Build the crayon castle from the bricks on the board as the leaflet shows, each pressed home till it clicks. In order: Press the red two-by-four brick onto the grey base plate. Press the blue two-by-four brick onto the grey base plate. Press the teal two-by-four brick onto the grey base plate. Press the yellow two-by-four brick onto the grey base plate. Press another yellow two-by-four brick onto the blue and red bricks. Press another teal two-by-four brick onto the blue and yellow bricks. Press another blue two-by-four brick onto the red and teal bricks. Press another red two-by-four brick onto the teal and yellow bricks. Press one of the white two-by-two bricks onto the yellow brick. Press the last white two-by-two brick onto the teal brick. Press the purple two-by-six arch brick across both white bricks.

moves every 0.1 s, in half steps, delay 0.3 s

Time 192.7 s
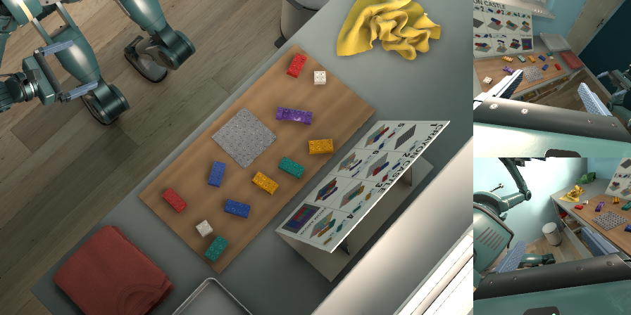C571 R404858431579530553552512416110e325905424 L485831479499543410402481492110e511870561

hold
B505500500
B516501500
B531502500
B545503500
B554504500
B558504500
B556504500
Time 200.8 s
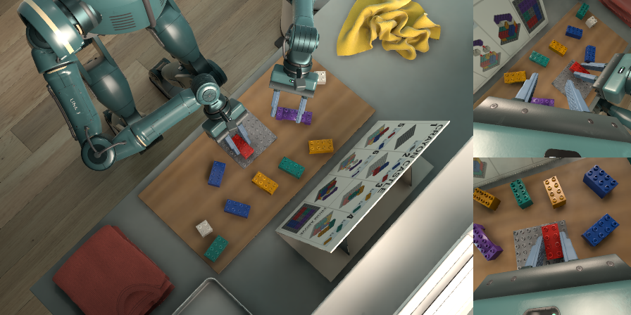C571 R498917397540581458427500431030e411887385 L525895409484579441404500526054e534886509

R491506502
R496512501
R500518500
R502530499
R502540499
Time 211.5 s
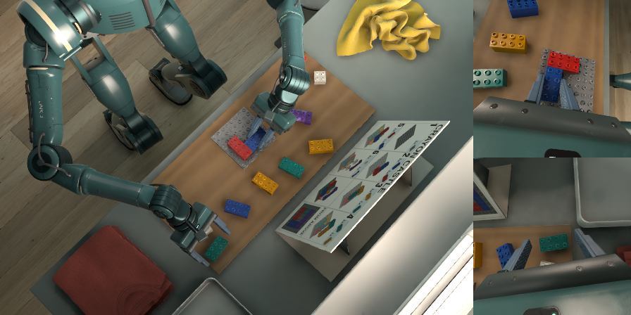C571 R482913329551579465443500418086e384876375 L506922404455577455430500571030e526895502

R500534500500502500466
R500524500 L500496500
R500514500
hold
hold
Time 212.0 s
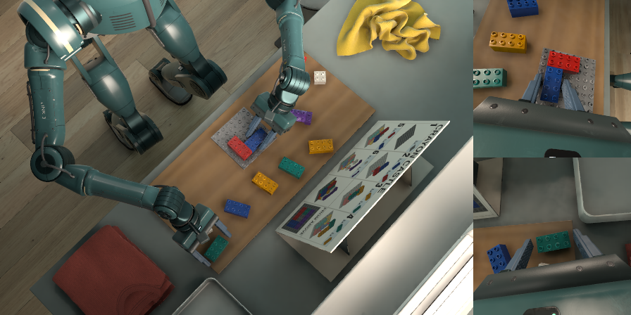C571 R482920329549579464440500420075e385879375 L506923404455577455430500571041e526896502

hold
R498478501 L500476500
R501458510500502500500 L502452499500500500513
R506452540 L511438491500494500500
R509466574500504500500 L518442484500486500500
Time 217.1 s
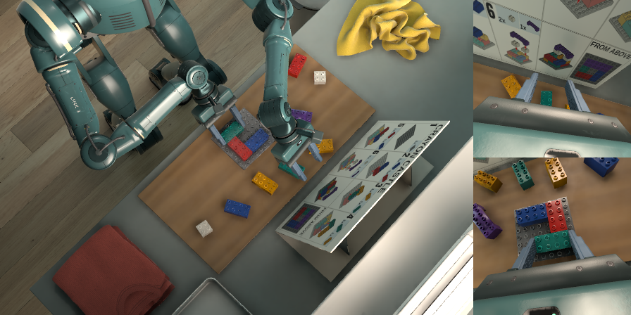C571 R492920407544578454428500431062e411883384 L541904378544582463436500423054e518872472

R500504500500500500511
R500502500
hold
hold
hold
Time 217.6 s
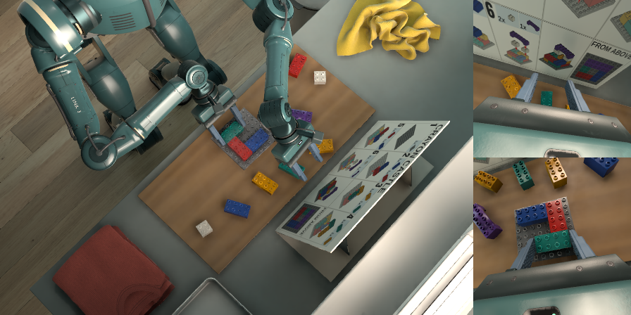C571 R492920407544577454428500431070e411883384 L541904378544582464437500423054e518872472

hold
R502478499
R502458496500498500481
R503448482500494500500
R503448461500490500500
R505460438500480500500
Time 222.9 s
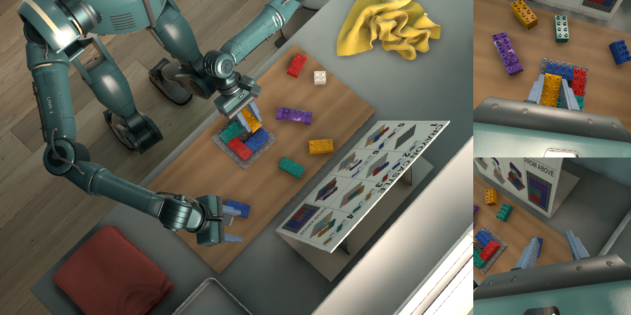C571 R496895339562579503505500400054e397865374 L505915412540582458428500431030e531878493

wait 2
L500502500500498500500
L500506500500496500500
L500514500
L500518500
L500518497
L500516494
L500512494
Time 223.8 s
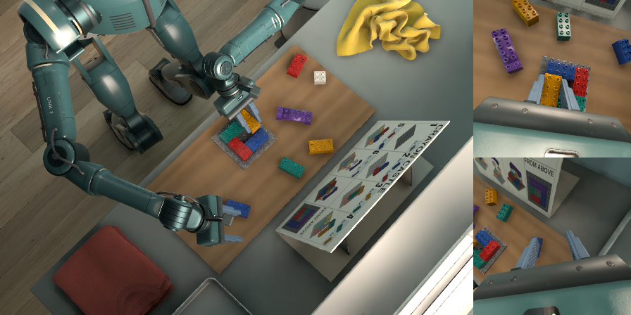C571 R496895339562579503505500400054e397865374 L505917412540582459429500430030e531880493

L500510497
L500514500
L500518500
R500502500 L500530500
L500540500
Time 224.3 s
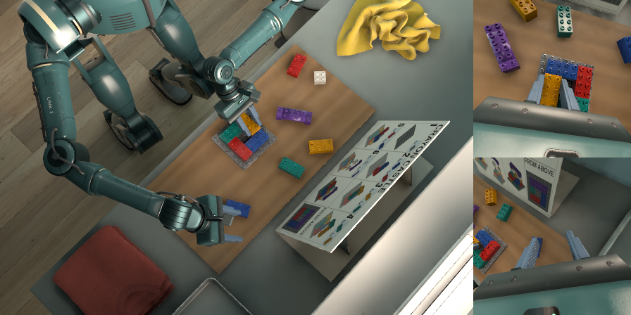C571 R496895339562579503505500400054e397865374 L505920411540582459429500430030e530881493

L501538502
hold
hold
hold
L500520500503500503500
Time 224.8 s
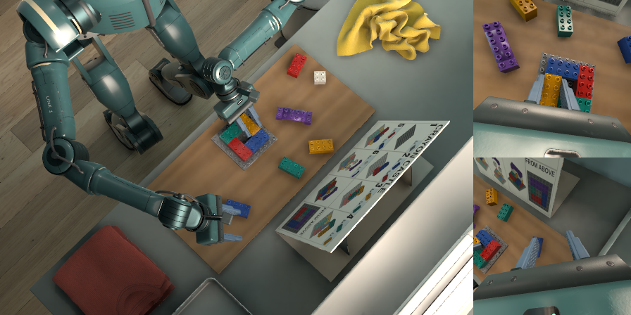C571 R496895340562579503505500400054e397865374 L505922411542580457429500430030e530882494

L500506500500500500511
L500502500
hold
hold
hold
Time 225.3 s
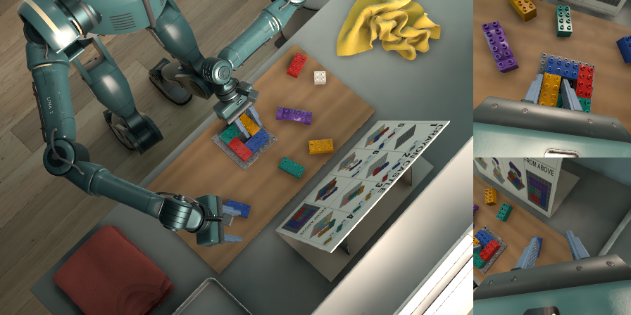C571 R496895339562579503505500400054e397865374 L505922411542580457429500430041e530883493

hold
L500476500
L503454500500502500540
L516446500500508500540
L531452502500514500540
L538464501500524500500
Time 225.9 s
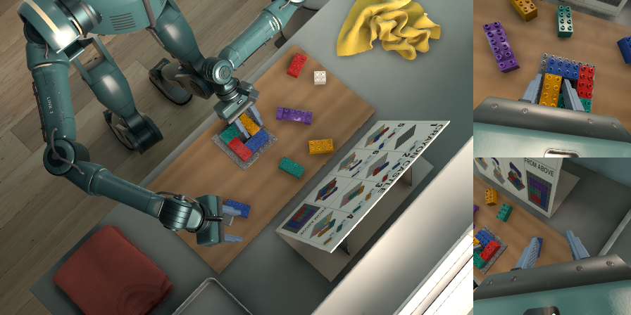C571 R496895339562579503505500400054e397865374 L505922411542580457429500430041e530882493

R503500503 L541478502500534500500
R515504514 L545484501500538500500
R530510532 L549484502497536500500
R546516550 L552484502497536500500
R556518562 L551484504500538500500
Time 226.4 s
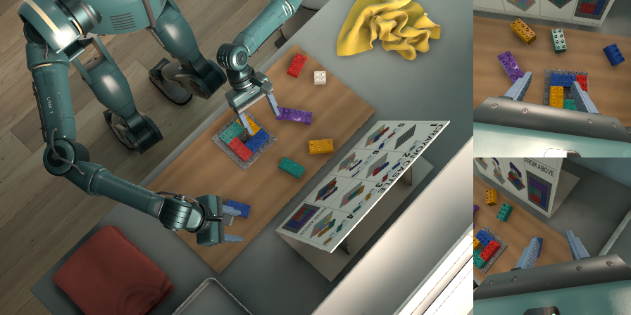C571 R496895340562579503505500400054e397865374 L513909411534580450418500443082e536875502

R564522571 L552482502500538500500
R565522573 L552484502500536500500
R567522574 L552484505499536498500
R565520573 L552484505497538500500
R565520573 L552484505500538500500
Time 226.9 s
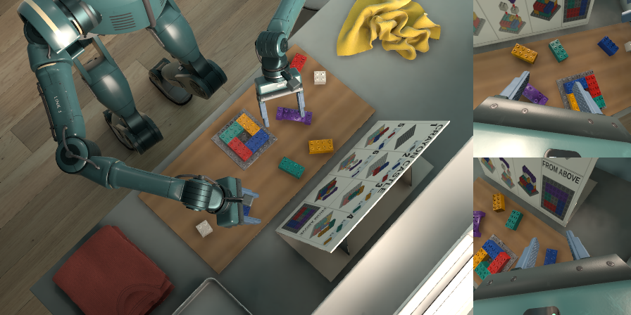C571 R509899353562579503505500400054e405867376 L527905412515580441403499475086e540870516

R567520572 L552484505500538500500
R567520572 L552484505499536498500
R565520573 L552484505499536498500
R565520573 L552484505499538498500
R564522571 L552482505499538498500
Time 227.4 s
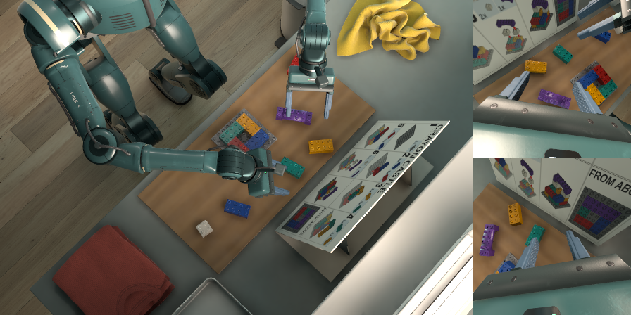C571 R527905372561579503505500400054e419868383 L541901413494579440400499509086e541868521

R563520570 L552484508499536498500
R559518563 L546486508499532498500
R546514550 L536490506500526497500
R530508532 L525492502500518497500
R515504514
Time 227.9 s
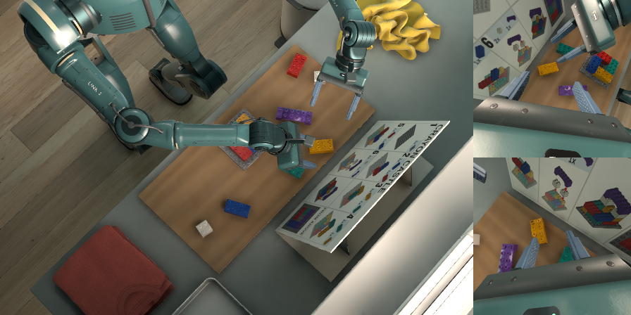C571 R545911392561579503505500400054e437869397 L555897415474579444409499542086e541866514

L504500502500502500500
hold
hold
hold
R498510501
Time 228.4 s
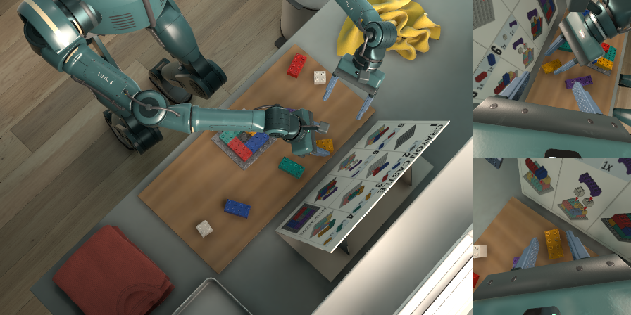C571 R553913399561579503505500400054e444869406 L561895416467579448416500554086e540863507

R498520504500498500500
R497530503
R498534501500500500466
R500526500
R501514502
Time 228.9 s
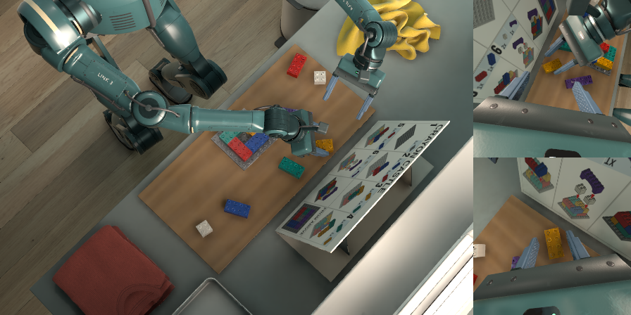C571 R552914399561579503505500400054e444870406 L561895416467579448416500554086e540863507

hold
hold
hold
hold
hold
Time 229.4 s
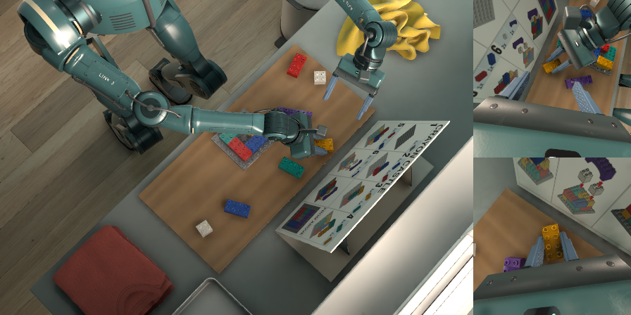C571 R552921400561579503506500400031e444872407 L561895416467579448416500554086e540863507

R499480498
R494460500500498500500
R477454498500490500500
R459462498500482500500
R439476497502474499500
R426488497502468499500
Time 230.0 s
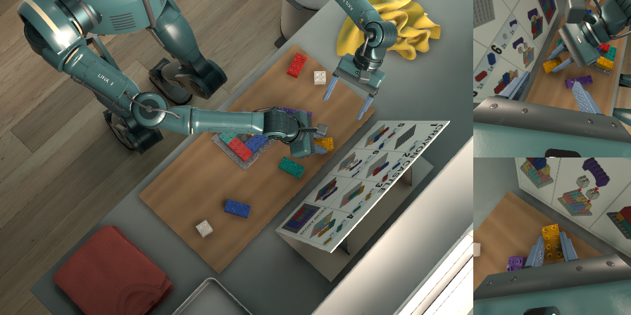C571 R552916400561579503506500400030e443870405 L561895416467579448416500554086e540863507

R418494497501464502500
R418492500501462502500
R416494498501462502500
R415494496501464502500
R415494496502464499500
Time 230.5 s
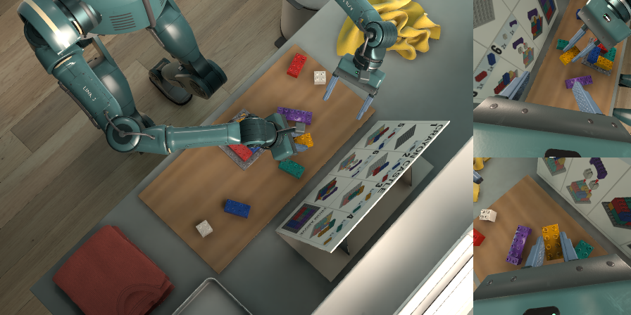C571 R535910399559579518530499405030e428872390 L561895416467579448416500554086e540863507

R416494498502464499500
R429496498501466502500
R443500499501468502500
R460512500501480502500
R475520498
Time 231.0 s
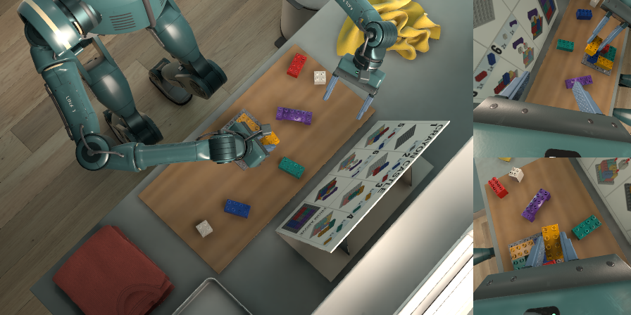C571 R513908399550578536559499419030e411875380 L561895416467579448416500554086e540863507

R489516499
hold
hold
hold
hold
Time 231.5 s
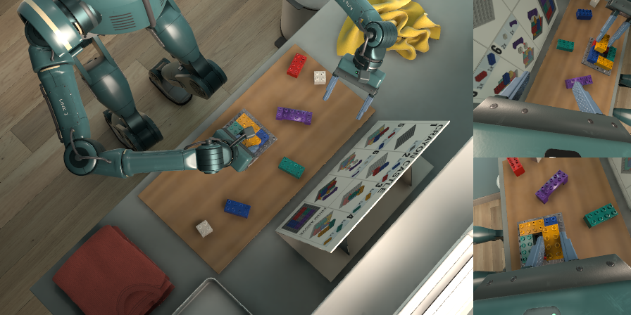C571 R504911398544579544570500429030e405876378 L561895416467579448416500554086e540863507

R499506498499502498500
R497512500
R497512500500502500500
R500508500
R505506503
R508506506
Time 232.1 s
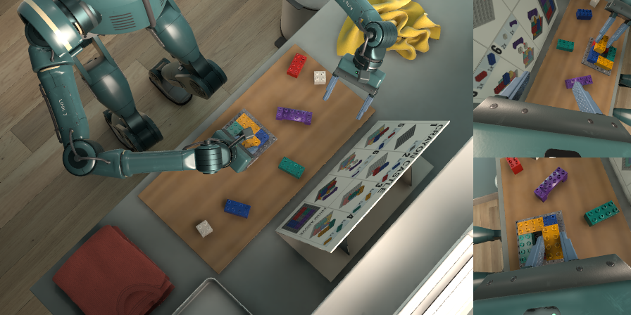C571 R503913398544579543570500428030e404877378 L561895416467579448416500554086e540863507

R504512505
R498518501
R498528501
R498538501
R498536501
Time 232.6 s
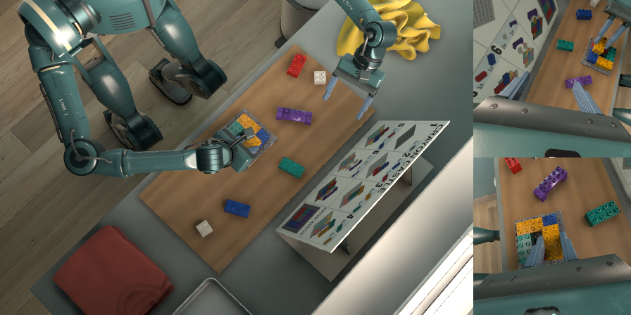C571 R504914398545579542569499428030e405878379 L561895416467579448416500554086e540863507

hold
hold
R500518500500500503500
R500506500500500500511
R501502502
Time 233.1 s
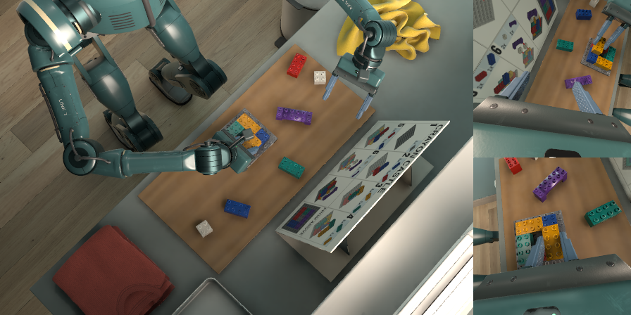C571 R504914398546578543569499428030e404879379 L561895416467579448416500554086e540863507

hold
hold
hold
hold
R499478498 L487508485
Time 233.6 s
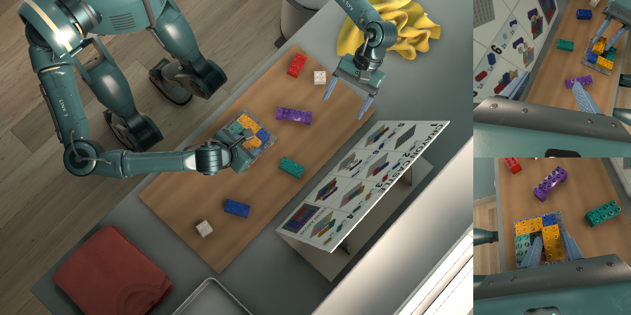C571 R504915399546578543569499428041e404879379 L561895416467579448416500554086e540863507

R499456496500502500513 L474516470
R498450483500510500500 L459524456
R496460471498520501500 L450532445
R494478460498528501500 L442536436
R495494451501534502500 L440534433
R493508446501536502500 L441536435
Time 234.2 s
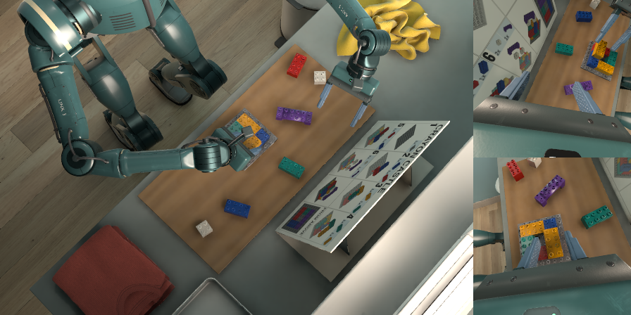C571 R504907397547578542567499426053e403876378 L556898410467579448416500554086e539865504

R493512446500536500500 L441536435
R494512450500536500500 L442534439
R493510456500536503500 L449530444
R493510458500536503500 L462522456
R493512456498536501500 L474516470
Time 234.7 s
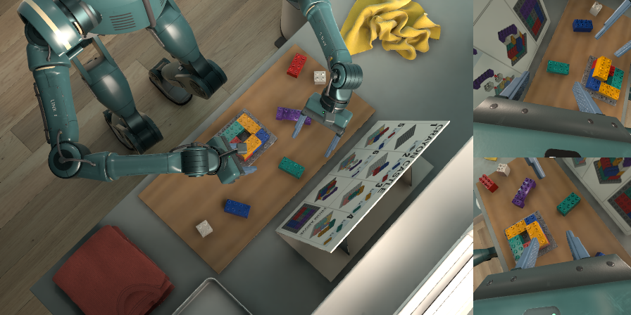C571 R502905386556578528545500410054e396874375 L541907395466579448416500555086e533869492

R492514454500536500500 L487508488
R491514453500536500500
R491514453498536501500 L500500500
R491512453500536503500
R491512453501536502500e496494498
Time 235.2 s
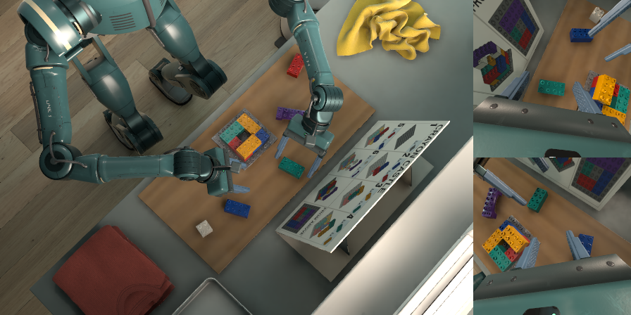C571 R500909372562579505508500400054e391873374 L530913383467579448416500554086e528871484

R491512455500532500500
R494510466498524501500
R496508477498518501500
R498502489
hold
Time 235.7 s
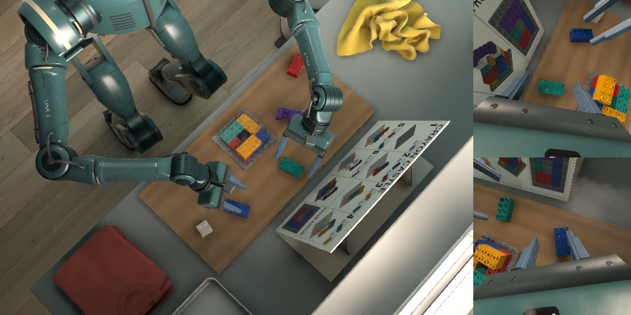C571 R497912359559579485476500403054e390873374 L530913383467579448416500554086e528871484

hold
hold
L497524505500496500500
L494548511500492500500
L497554508
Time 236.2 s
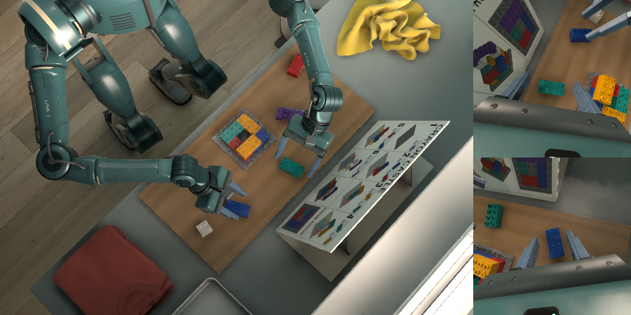C571 R496913356558579480468500405054e390873374 L530913383467579448416500554086e528871484

L500540503500498500466
L500524500
L500514500
hold
hold
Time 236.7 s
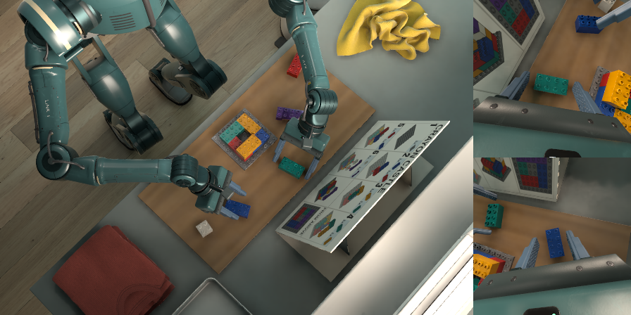C571 R496913356558579480468500405054e390873374 L529923384469579447414500551080e528876487

hold
hold
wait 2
L498476501
L494452508
L474436528500508500500
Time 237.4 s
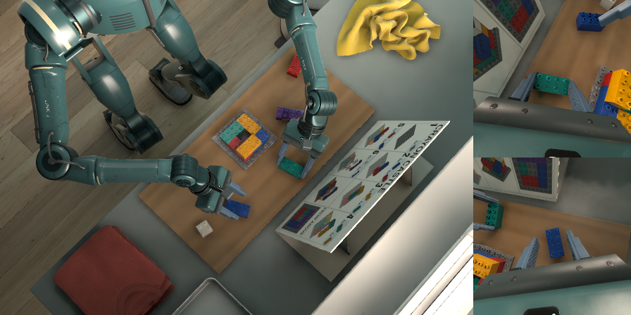C571 R496913356558579480468500405054e390873374 L529924384469579447414500551062e528877486

L452436549501516502500
L436442563501522502500
L427456571501526502500
L425476575500528500500e523494557
L428496573501526502500
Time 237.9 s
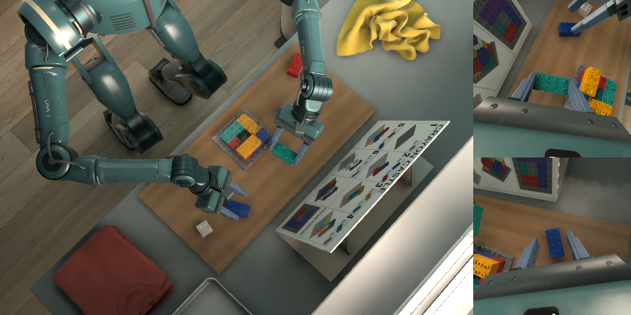C571 R496913356558579480468500405054e390873374 L524912390466579449417500556062e533873493

R500500500 L451516550501518502500
L476528524
L491520508
hold
hold
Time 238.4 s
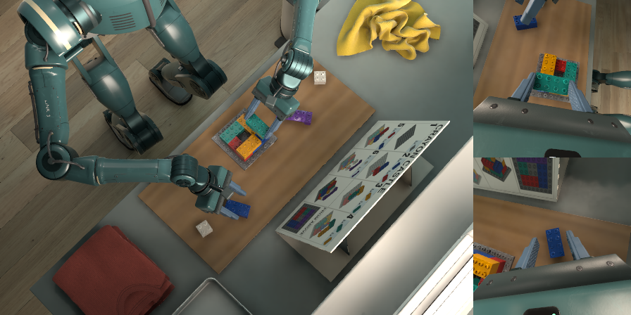C571 R496913356558579480468500405054e390873374 L507907407456579457430501572062e538872506

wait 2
L501508502500498500500
L501516504
L501522504
L501522502
L499520498
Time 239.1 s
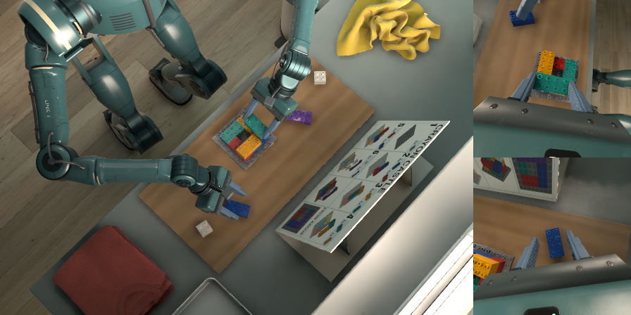C571 R496913356558579480468500405054e390873374 L506911409456579457430500572062e538874507

L497516497
L497512497
L500508497
L503506495
L505506493
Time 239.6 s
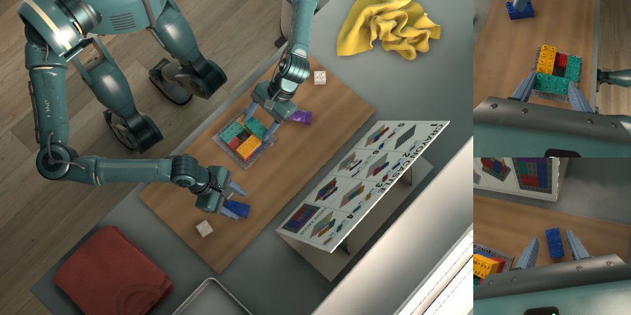C571 R496913356558579480468500405054e390873374 L506915409456579457430500572062e537876508

L502508496
L500516500
L501526502
L500536503
L500538503
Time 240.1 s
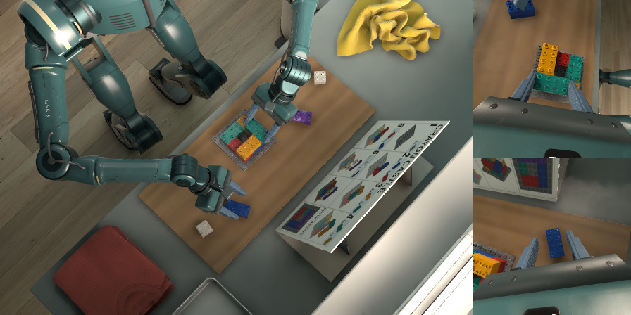C571 R496913356558579480468500405054e390873374 L506917408456579457430500572062e537877507

hold
hold
R502512499501500502500 L500518500502500499500
R500522497 L500504500500500500511
R500532497 L500502500
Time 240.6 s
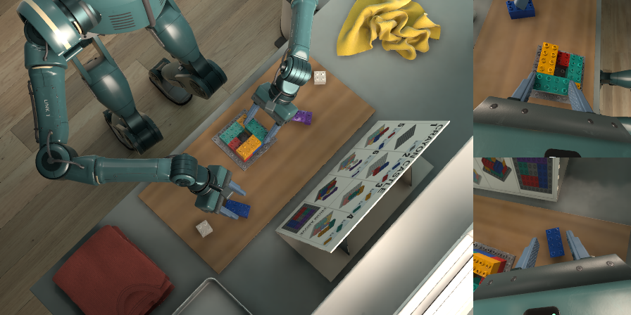C571 R496913356558579480468500405054e390873374 L506917408455578456430501572062e537878507

R500534500500498500466 L500500500
R501526502
R500512500500500500500
R500504500 L500500500
hold
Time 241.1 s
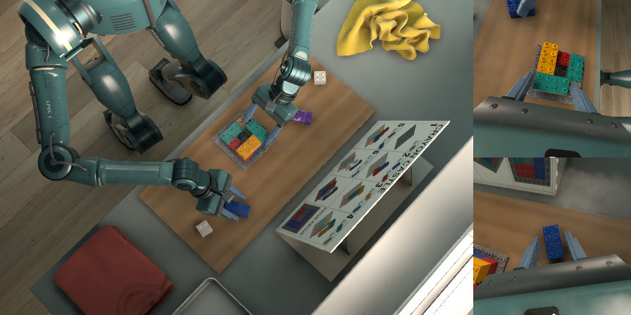C571 R496920356557580481469500405044e390876375 L506918408455578456430500572073e537878508

hold
R498482501 L500478500
R500462506500502500500 L501456504500500500481
R500448524500508500500 L511442522502496499500
R496452548500514500500 L524446543502492499500
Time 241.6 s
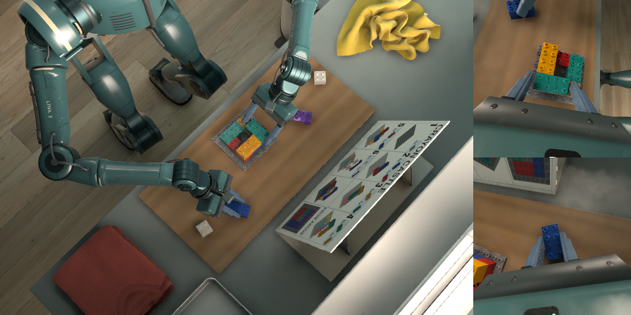C571 R496920356557580481469500405030e390876375 L506917408455578456430500572073e537878508

R495458571500522500500 L538470565503486497500
R492470586500526500500 L546502581506484498500
R492476592500528500500 L550516589506482498500
R492478592500528500500e543494508 L551518590504482499500
R492480589501528502500 L551518590504482499500
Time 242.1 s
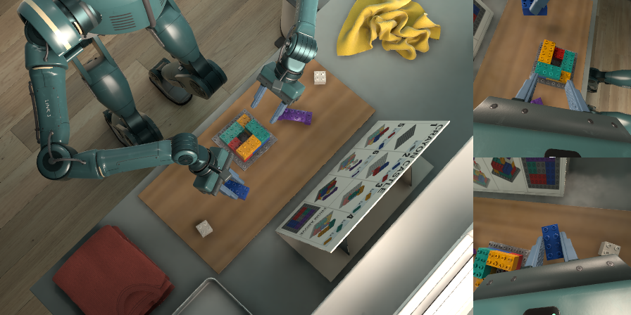C571 R495908368555580474457500410030e390873374 L513906418460579454425501566054e540872516

R492484589501526502500 L551520590506482498500
R492494586501526502500 L550518586505484496500
R491502576500524500500 L546516581503484497500
R495516549500516500500 L536512564504488499500
R498526523 L522508541504492499500
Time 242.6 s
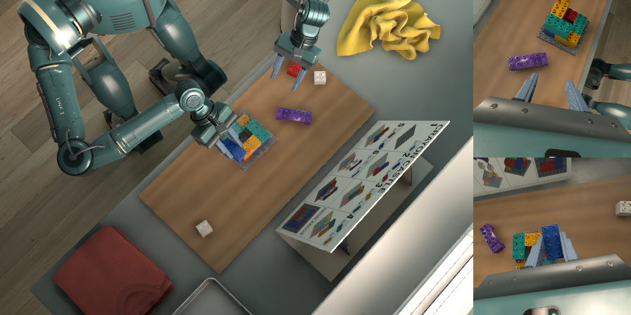C571 R493903392546580461436500424030e402872376 L527911443470582451415500552054e540869543

R500520506501500502500 L511504519
R500506503
hold
R500500500
hold
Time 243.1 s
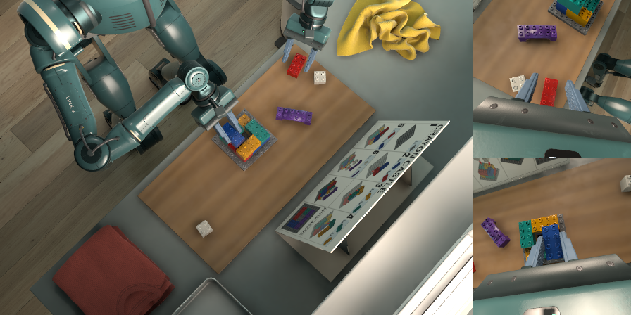C571 R493907402542580457429500430030e410875380 L534913455475583451411500545054e536866557

hold
R500506500500502500500
R498514501500504500500
R498518501500504500500
R500520500
R503518497
R503516497
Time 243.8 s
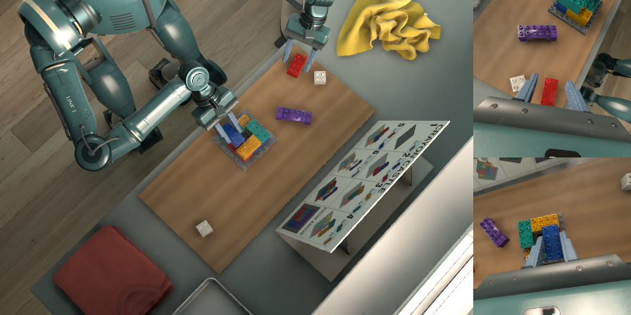C571 R493908402542580457428500431030e411876381 L534913455475583451411500545054e536866557

R502512499
R502510499
R498506494
R495506491
R495512494
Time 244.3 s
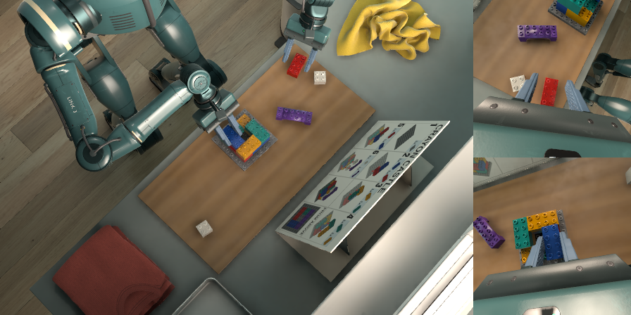C571 R493913401541580456427500431030e410878381 L534913455475583451411500545054e536866557

R499520498
R500528500
R500538500
R500536500
hold
